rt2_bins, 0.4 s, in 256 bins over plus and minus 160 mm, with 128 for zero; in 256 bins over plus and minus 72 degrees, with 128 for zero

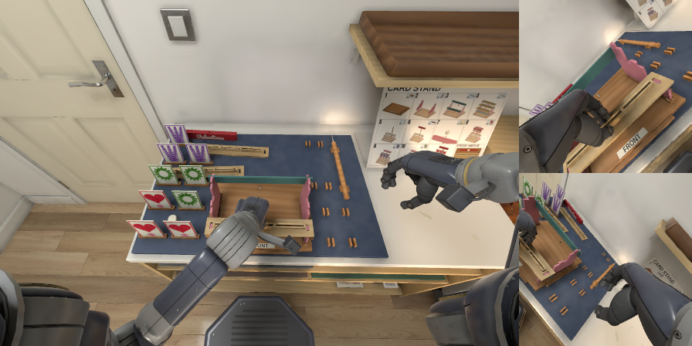R 339 -291 280, -1 0 -100, 96 29 -1, 36, tips 15 22 124, 24 72 125, 6 72 125, -10 40 66, -21 39 60. L 342 -1 107, 4 -2 -100, -97 24 -4, 6, tips 15 -35 124, 20 -57 126, 3 -54 125, -13 -52 122, -27 -51 109. Base. Head 0 54. Camera 105 -1 682, 58 0 -81, 0 -100 0

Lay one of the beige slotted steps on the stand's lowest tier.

0 128 128 128 128 128 128 160 128 128 128 128 128 128 128 128 128 128 128 128 128 128 128 128 127 123 128 128 128 255 128 128 128 128 128 128 128 128 128 128 128 128 128 128 128 128 128 128 128 128
